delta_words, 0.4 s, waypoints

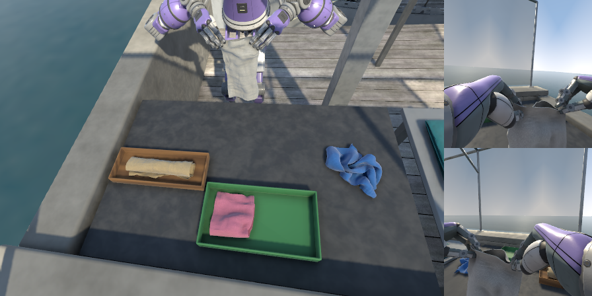R -56 527 791, 59 69 -43, -14 -44 -89, 0, tips 14 40 125, 20 50 125, 5 52 126, -13 47 122. L 61 530 773, -74 64 -20, 14 44 89, 0, tips 16 -46 121, 22 -58 126, 4 -56 125, -13 -51 122. Base. Camera 1647, -9 85 52, 99 11 0

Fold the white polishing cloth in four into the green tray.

R right 1 down 1 near 2 tipaway 0t505532485i498482491m500490495r500501500 L right 1 down 1 near 2 tipaway 0t502482491i498517493m501507497r500499500 B546525500
